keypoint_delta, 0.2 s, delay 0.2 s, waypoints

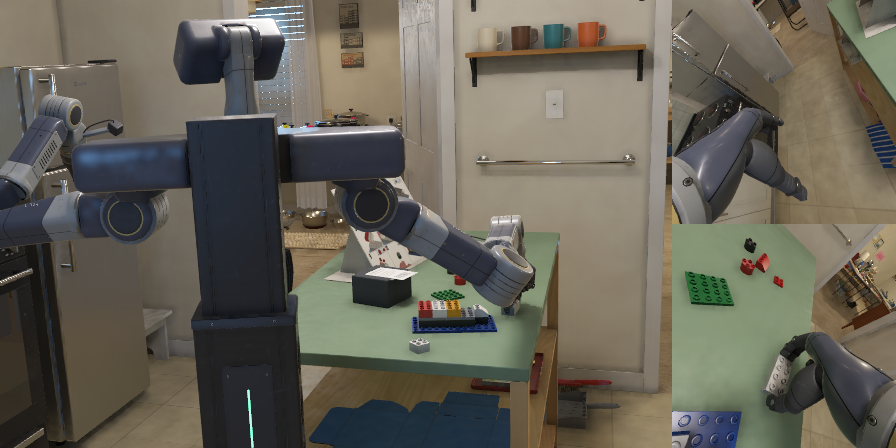R 396 604 1868, 0 100 1, 40 -1 91, 64, tips 15 8 125, 24 87 125, 6 86 125, -10 40 66, -21 39 60. L -553 290 1759, 0 100 0, 2 0 -100, 96, tips 15 12 123, 21 -106 124, 4 -106 125, -13 -107 122, -28 -104 102. Base. Camera 1426, -1 20 98, 100 5 0

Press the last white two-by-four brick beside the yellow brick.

R499501501504500504499500496t500505500i500495500m500498500r500500499l500500500 L499501500500500499500500499 B500501500
